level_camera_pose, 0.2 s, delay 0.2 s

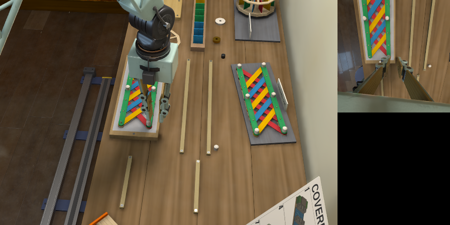R -44 987 928, 0 100 0, 98 0 -22, 26. Camera 1079, 0 73 69, 100 0 0
R489747482500600500598500478026

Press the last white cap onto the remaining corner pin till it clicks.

R500746479500600500586500450026
